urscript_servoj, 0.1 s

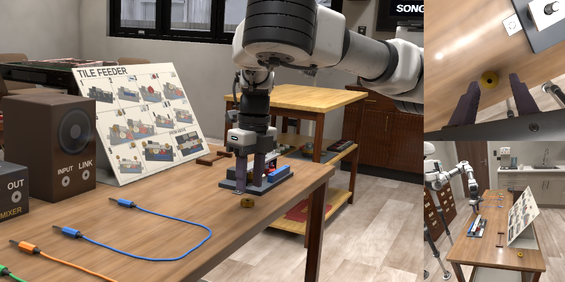R joints -60 105 100 137 87 72 -52, 568 -39 50, 0 0 -100, -41 -91 0, 42. Torso joints 615. Base. Camera 275 961 373, 35 -91 -22, -93 -37 5
servoj([-1.0402, 1.8295, 1.7492, 2.3881, 1.5205, 1.2628, -0.8991])
rq_move(157)
set_torso([0.615])
set_base([0.000, 0.000, 0.0000])

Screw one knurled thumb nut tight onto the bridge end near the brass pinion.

servoj([-1.0657, 1.8224, 1.7801, 2.3939, 1.5499, 1.2470, -0.9516])
set_base([0.000, 0.000, -0.0001])
